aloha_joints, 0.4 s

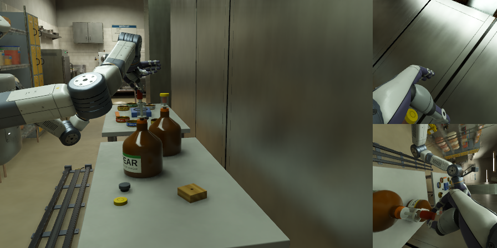R joints 98 12 -67 79 103 -68 -63, 558 128 348, 51 28 -81, -50 86 -1, 9, tips 16 29 125, 16 60 125, 7 45 63, -10 43 56, -22 42 51. L joints 35 37 7 112 27 -44 85, 643 367 420, 83 -56 0, -52 -77 -36, 96, tips 15 12 123, 21 -106 124, 4 -106 125, -13 -107 122, -28 -104 102. Torso joints 564. Camera 462 -1131 479, 22 95 -21, 97 -22 0
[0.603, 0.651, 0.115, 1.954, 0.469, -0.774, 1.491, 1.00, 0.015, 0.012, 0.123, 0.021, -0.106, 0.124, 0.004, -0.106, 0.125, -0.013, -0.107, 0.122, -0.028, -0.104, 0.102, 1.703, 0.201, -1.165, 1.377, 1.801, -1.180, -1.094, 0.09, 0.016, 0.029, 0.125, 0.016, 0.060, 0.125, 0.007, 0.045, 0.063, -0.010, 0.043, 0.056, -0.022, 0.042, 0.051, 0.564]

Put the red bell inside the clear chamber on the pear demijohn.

[0.603, 0.652, 0.116, 1.954, 0.469, -0.775, 1.491, 1.00, 0.015, 0.012, 0.123, 0.021, -0.106, 0.124, 0.004, -0.106, 0.125, -0.013, -0.107, 0.122, -0.028, -0.104, 0.102, 1.700, 0.197, -1.175, 1.370, 1.788, -1.182, -1.106, 0.00, 0.017, 0.041, 0.121, 0.018, 0.049, 0.122, 0.007, 0.045, 0.062, -0.010, 0.044, 0.055, -0.021, 0.041, 0.052, 0.564]
